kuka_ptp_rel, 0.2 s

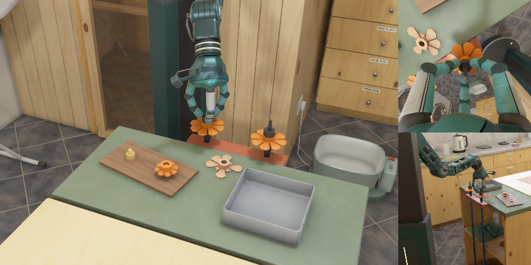R joints 42 27 70 8 -58 167, 476 -342 962, 0 0 -100, -85 52 0, 25, tips 0 -20 152, 18 11 153, -18 11 153. Torso joints 844. Base. Camera 1234 -946 1576, -65 50 -57, 60 80 1

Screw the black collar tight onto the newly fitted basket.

PTP_REL {A1 0.29, A2 -1.11, A3 7.29, A4 0.84, A5 -5.55, A6 -1.13}
GRIP(30.2)
SET_thumb({thumb_x 0.0, thumb_y -5.2, thumb_z 0.0})
SET_index({index_x 4.6, index_y 2.9, index_z -0.1})
SET_middle({middle_x -5.1, middle_y 3.2, middle_z -0.3})
